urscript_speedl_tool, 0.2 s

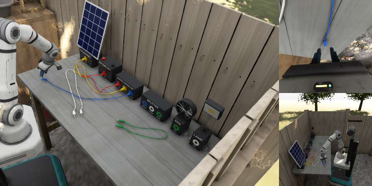R -539 930 1211, -40 90 13, -32 0 -95, 30. Base. Camera 986, 7 65 76, 99 -11 0

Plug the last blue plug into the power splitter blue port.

speedl(in_tool([0.020, -0.003, 0.053, 0.00, 0.00, 0.00]), a=5)
rq_move(185)
set_base([0.000, 0.000, 0.00])
